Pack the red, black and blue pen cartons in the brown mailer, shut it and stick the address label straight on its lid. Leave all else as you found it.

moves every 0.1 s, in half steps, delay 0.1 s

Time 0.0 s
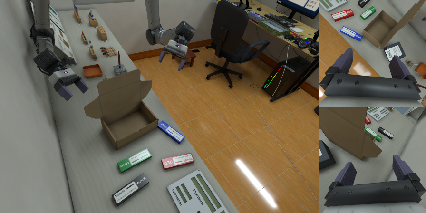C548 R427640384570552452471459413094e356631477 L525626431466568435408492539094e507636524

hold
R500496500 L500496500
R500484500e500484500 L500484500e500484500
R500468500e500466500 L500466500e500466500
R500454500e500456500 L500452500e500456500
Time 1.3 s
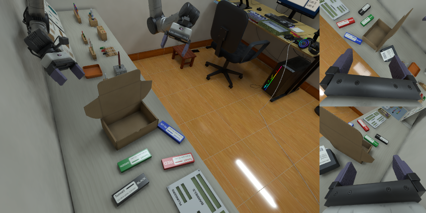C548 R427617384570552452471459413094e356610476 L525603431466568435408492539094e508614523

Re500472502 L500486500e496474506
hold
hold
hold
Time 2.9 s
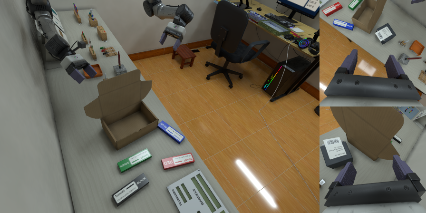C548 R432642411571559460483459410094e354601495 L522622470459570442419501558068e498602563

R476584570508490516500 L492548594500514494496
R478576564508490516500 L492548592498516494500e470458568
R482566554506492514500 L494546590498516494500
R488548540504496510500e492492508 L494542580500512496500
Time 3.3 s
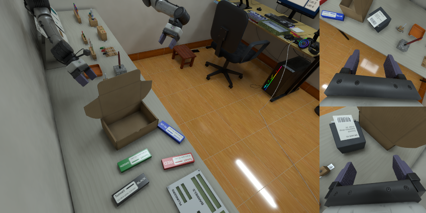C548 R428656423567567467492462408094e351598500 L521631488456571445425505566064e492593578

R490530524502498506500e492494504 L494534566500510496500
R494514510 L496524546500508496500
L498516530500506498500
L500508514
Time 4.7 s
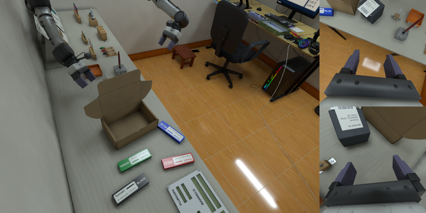C548 R424660423563569464489463408094e353597502 L522637490452572451434506574064e498588576

B524502453
B528503448
B532505442
B535506437
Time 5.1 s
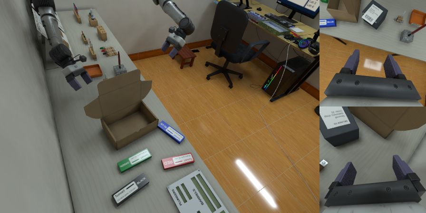C548 R418660415557569454474463411094e360597504 L525637466444572459447506584064e515587556

B539508431
B541512427
B543515423
B545518420
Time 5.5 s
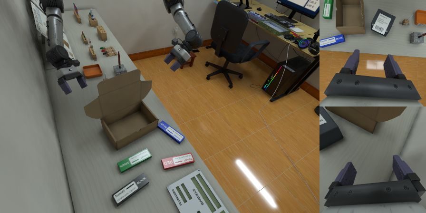C548 R412660406546569444455463419094e374597506 L528637433437572472466506594064e537588523

B546521418
B547525415
B546529414
B545532413
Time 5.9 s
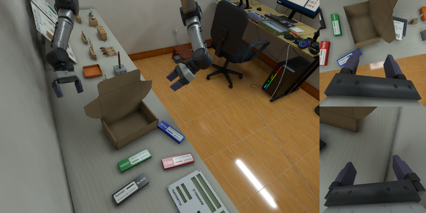C548 R408660399532569435439463430094e396597504 L527637400432572486487506599064e558588481

B542534414
B539537414
B536538416
R502500500502500500500 B533539418
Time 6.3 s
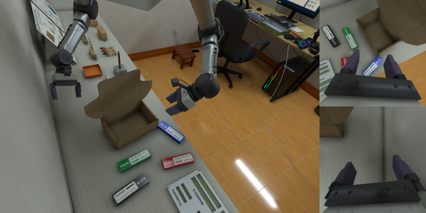C548 R407660394515569429423463448094e422597499 L523637365431572504512506599064e573588436

R498500498 B528539420
R500500500500500500500 B524538424
B521536428
B517534432
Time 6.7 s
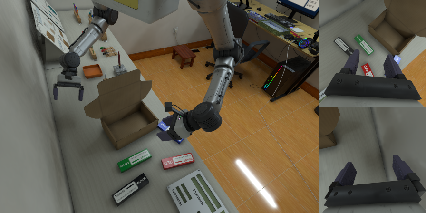C548 R410660392499569428413463466094e448597491 L515637338434572520534506594064e581587396

B513532437
B511529443
B509525449
B506522455
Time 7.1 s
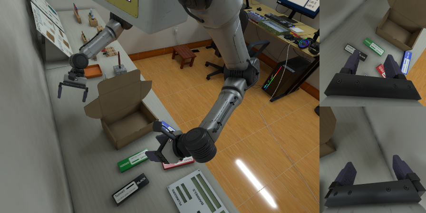C548 R413660393486569429409463482094e468597484 L507637320438572531551506586064e582588368

B504519462
B503515469
B502511476
B501507484
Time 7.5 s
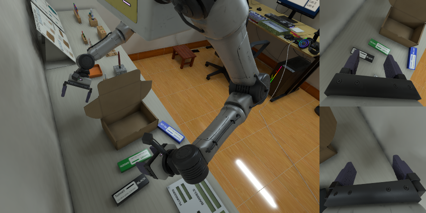C548 R416660394478569431407463493094e479597480 L501637311442572538560506580064e582587353

B501504491
hold
hold
hold
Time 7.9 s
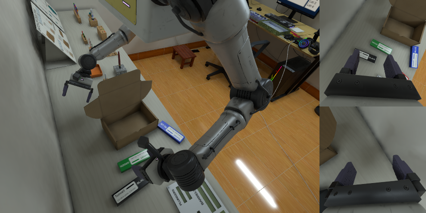C548 R416660394477569432407463494094e481597479 L500637310443572539561506579064e582587351

hold
hold
hold
Le524480470
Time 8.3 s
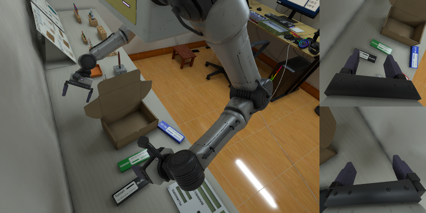C548 R416660394477569432407463494094e481597479 L500637310443572539561506579064e582587351

Le544460440
Le550450424
Le542448422
Le536446418
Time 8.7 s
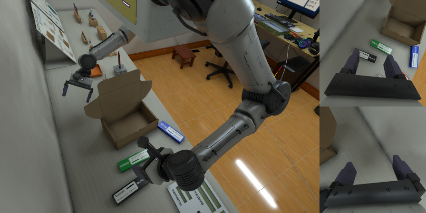C548 R417660394477569432407463494094e481597479 L500637310443572539561506579064e591578337

Le528446416
Le520446414
Le514446412
Le506446410
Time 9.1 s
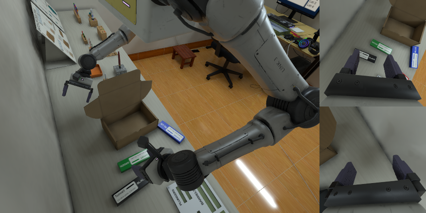C548 R417660394477569432407463494094e481597479 L500637311443572539561506579064e595567319

Le498448412
Le490448412
Le482450414
Le476452418
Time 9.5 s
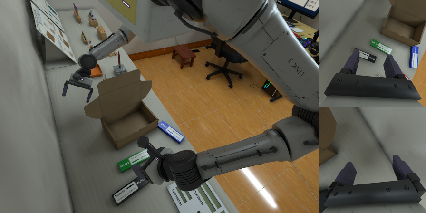C548 R417660394477569432407463494094e481597479 L500637311443572539561506579064e593556300

Le470456422
Le466460426
Le464464432
Le466468442
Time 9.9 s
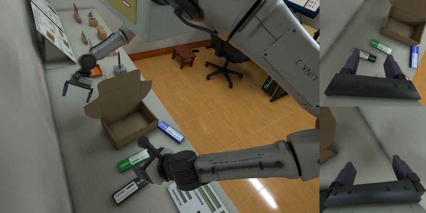C548 R416660394477569432407463494094e481597479 L500637310443572539561506579064e586548285

Le472478458
hold
hold
L502500502
